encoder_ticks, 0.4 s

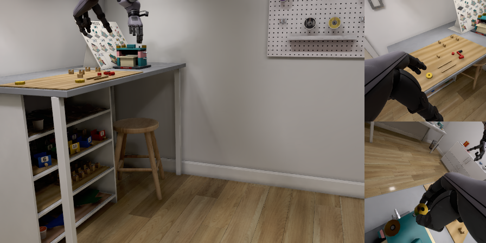R joints 22 33 52 52 -109 -143, 354 -502 958, 0 0 -100, -57 82 0, 19, tips 15 28 124, 22 63 126, 5 60 125, -12 43 55, -28 41 50. L joints -55 15 135 38 -46 -7, 160 200 1010, -12 -41 -90, -98 22 3, 96, tips 15 10 124, 26 -104 125, 5 -104 126, -11 -40 66, -27 -38 59. Torso joints 774. Base. Camera -584 1328 998, 34 -91 -24, -94 -35 -1
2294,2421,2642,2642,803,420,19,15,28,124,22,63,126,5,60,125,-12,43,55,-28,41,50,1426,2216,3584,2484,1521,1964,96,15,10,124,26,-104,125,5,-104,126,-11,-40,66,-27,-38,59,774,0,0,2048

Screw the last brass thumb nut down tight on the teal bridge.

2319,2408,2587,2614,823,391,4,16,38,121,21,54,123,5,58,124,-12,43,55,-28,41,50,1426,2216,3584,2484,1521,1963,96,15,11,123,26,-105,125,5,-103,126,-12,-40,65,-27,-38,59,774,0,0,2048
